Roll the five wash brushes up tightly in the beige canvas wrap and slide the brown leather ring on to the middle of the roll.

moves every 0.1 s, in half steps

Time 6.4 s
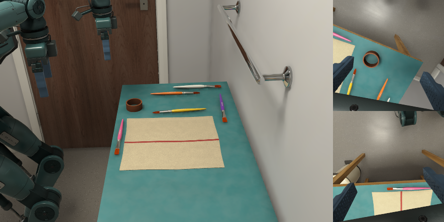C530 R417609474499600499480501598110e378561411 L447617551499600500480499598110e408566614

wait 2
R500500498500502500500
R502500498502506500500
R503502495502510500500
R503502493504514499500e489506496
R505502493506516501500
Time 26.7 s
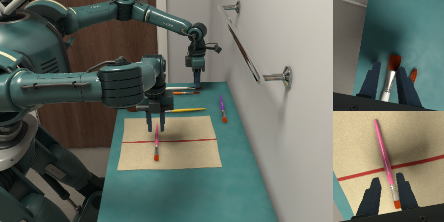C530 R490656487500600500600500502026e479580415 L528665579500600500506500400027e459590600

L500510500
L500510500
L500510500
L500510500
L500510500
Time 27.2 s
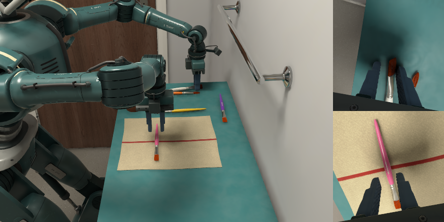C530 R490656487500600500600500502026e479580415 L528668579500600500506500400027e459591600

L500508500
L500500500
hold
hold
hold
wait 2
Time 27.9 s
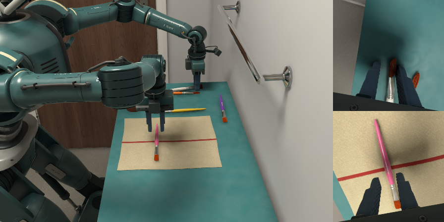C530 R490656487500600500600500502026e479580415 L528668579500600500506500400027e459592600

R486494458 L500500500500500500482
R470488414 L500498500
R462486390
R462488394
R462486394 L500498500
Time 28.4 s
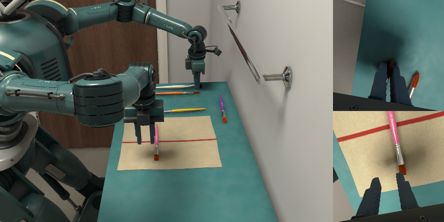C530 R482653465500600501600500501026e471577396 L528668579500600500506500400008e459592600

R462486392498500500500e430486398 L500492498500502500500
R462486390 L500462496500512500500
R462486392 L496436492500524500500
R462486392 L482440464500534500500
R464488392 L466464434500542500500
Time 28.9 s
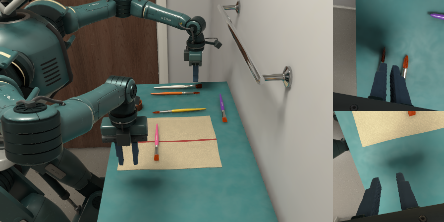C530 R472649437500600501600500501026e449577370 L525657574500600500486500401008e457587602

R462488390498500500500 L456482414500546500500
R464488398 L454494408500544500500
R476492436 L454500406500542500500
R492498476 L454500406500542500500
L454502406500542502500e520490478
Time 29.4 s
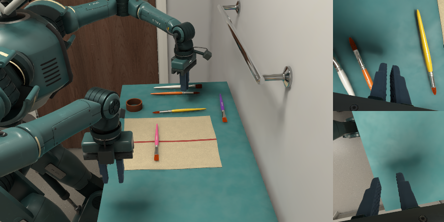C530 R466647420500600501600500502026e425584357 L513655550500600500449500414008e459586600

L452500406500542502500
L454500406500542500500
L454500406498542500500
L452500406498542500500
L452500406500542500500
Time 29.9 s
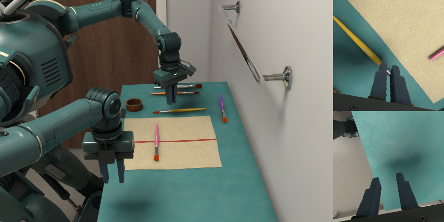C530 R466647420500600500600500502026e425584358 L501655525500600500420500440008e466585592

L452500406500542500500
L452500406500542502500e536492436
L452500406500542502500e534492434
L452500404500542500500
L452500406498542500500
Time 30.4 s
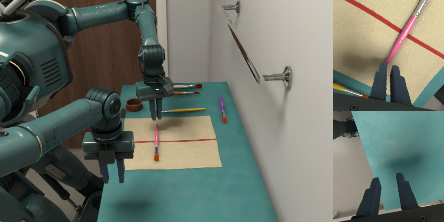C530 R466647420500600500600500502026e425584358 L488655501500600500404500474008e475584575

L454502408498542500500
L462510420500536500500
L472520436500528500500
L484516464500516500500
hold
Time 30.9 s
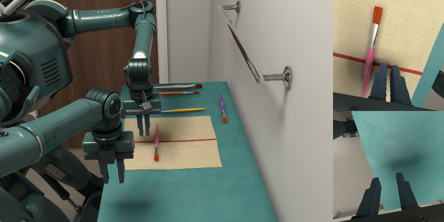C530 R466647420500600500600500502026e425584358 L481658485500600500400500499008e480586558

hold
hold
hold
L512498542500482500519
L522498584500462500500
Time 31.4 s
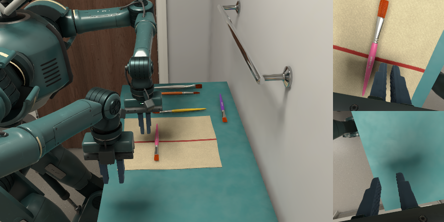C530 R466647420500600500600500501026e425584358 L482658490500600500400500490013e479586561

L528496604498452500500
L526496604498452500500
L526496602500452500500e460488592
L526496602502452502500
L526496602500452502500
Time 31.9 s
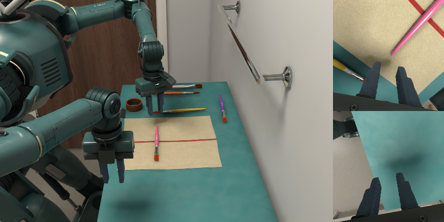C530 R466647420500600500600500502026e425584358 L489657517500600500414500449027e470584585

R500500500 L526496604500452500500
L524496602500454500500
L526496604502452500500
L526496604502452500500
L526496604502452500500e446496550
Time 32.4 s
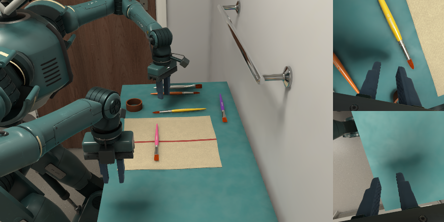C530 R466647420500600500600500502026e425584358 L496656544500600500444500417027e455585604

L526496602500452500500e450494540
Re502496502 L526496602500452500500
L526496604500452500500
L526494604500452500500
L524498604500452500500
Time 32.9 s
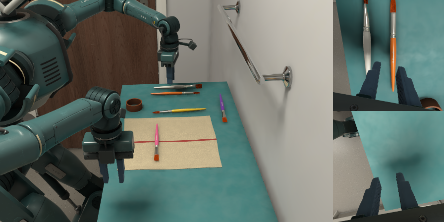C530 R466647420500600500600500502026e426583358 L502655571500600499484499401027e443584613

L524496594502456500500
L514496560502472500500
L506498522
hold
hold
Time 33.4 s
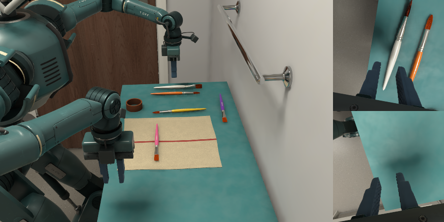C530 R466647420500600500600500501026e426583358 L505654581500600500501500400027e439585615

L508520492500504500500
L516540486500506500500
L518546486
L514538490500504500500
L508530496
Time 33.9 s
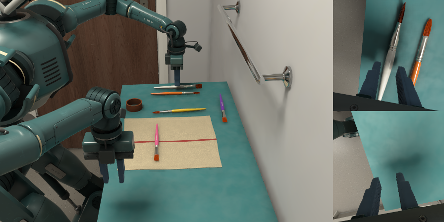C530 R466647420500600500600500501026e426583358 L508663579500600500497500400027e444588612

L504526498
L500522500
L500520500
L500512500
hold
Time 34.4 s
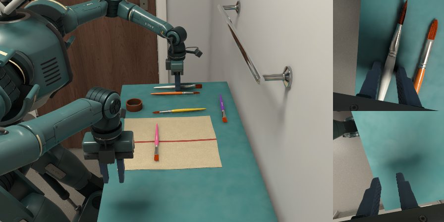C530 R466647420500600500600500502026e426583358 L509668579500600500497500400027e445590612

hold
L500500500500500500482
hold
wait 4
L500498500500500500495
hold
